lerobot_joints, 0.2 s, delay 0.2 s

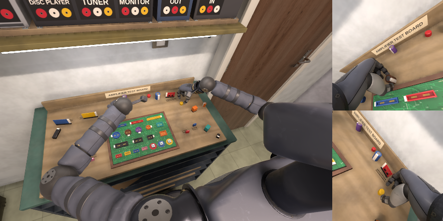R joints 57 36 -63 95 45 -67 34, 609 -123 55, 0 0 -100, 94 34 0, 17, tips 15 24 125, 15 69 126, 6 44 74, -10 40 66, -21 39 60. L joints 54 45 -62 101 33 -78 63, 597 231 48, 0 0 -100, -98 -21 0, 12, tips 15 -28 124, 15 -66 125, 6 -43 75, -10 -40 67, -21 -39 59. Torso joints 717. Camera 78 252 739, 55 -29 -78, -34 -93 11
{"right_j1.pos": 57.5, "right_j2.pos": 35.7, "right_j3.pos": -63.1, "right_j4.pos": 95.1, "right_j5.pos": 44.6, "right_j6.pos": -66.6, "right_j7.pos": 34.1, "right_grip.pos": 18, "right_thumb_x.pos": 15.1, "right_thumb_y.pos": 23.8, "right_thumb_z.pos": 124.7, "right_index_x.pos": 15.0, "right_index_y.pos": 69.0, "right_index_z.pos": 125.6, "right_middle_x.pos": 6.3, "right_middle_y.pos": 43.5, "right_middle_z.pos": 73.8, "right_ring_x.pos": -9.6, "right_ring_y.pos": 40.2, "right_ring_z.pos": 65.8, "right_little_x.pos": -21.5, "right_little_y.pos": 39.0, "right_little_z.pos": 59.6, "left_j1.pos": 54.3, "left_j2.pos": 45.1, "left_j3.pos": -62.2, "left_j4.pos": 101.4, "left_j5.pos": 33.4, "left_j6.pos": -77.6, "left_j7.pos": 63.3, "left_grip.pos": 12, "left_thumb_x.pos": 14.9, "left_thumb_y.pos": -28.2, "left_thumb_z.pos": 124.4, "left_index_x.pos": 15.1, "left_index_y.pos": -66.3, "left_index_z.pos": 125.3, "left_middle_x.pos": 6.3, "left_middle_y.pos": -43.4, "left_middle_z.pos": 74.6, "left_ring_x.pos": -10.0, "left_ring_y.pos": -40.0, "left_ring_z.pos": 66.5, "left_little_x.pos": -21.4, "left_little_y.pos": -39.0, "left_little_z.pos": 59.2, "t1.pos": 716.9}

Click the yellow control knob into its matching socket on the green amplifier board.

{"right_j1.pos": 57.5, "right_j2.pos": 35.7, "right_j3.pos": -63.1, "right_j4.pos": 95.2, "right_j5.pos": 44.6, "right_j6.pos": -66.6, "right_j7.pos": 34.1, "right_grip.pos": 18, "right_thumb_x.pos": 15.2, "right_thumb_y.pos": 23.7, "right_thumb_z.pos": 124.8, "right_index_x.pos": 14.7, "right_index_y.pos": 69.0, "right_index_z.pos": 125.6, "right_middle_x.pos": 6.2, "right_middle_y.pos": 43.6, "right_middle_z.pos": 74.0, "right_ring_x.pos": -9.6, "right_ring_y.pos": 40.3, "right_ring_z.pos": 65.9, "right_little_x.pos": -21.3, "right_little_y.pos": 38.9, "right_little_z.pos": 59.7, "left_j1.pos": 54.4, "left_j2.pos": 45.1, "left_j3.pos": -62.2, "left_j4.pos": 101.5, "left_j5.pos": 33.4, "left_j6.pos": -77.6, "left_j7.pos": 63.3, "left_grip.pos": 0, "left_thumb_x.pos": 15.9, "left_thumb_y.pos": -39.8, "left_thumb_z.pos": 121.6, "left_index_x.pos": 17.0, "left_index_y.pos": -55.6, "left_index_z.pos": 122.5, "left_middle_x.pos": 6.3, "left_middle_y.pos": -43.4, "left_middle_z.pos": 71.6, "left_ring_x.pos": -10.0, "left_ring_y.pos": -40.0, "left_ring_z.pos": 63.5, "left_little_x.pos": -20.4, "left_little_y.pos": -39.0, "left_little_z.pos": 56.2, "t1.pos": 716.9}
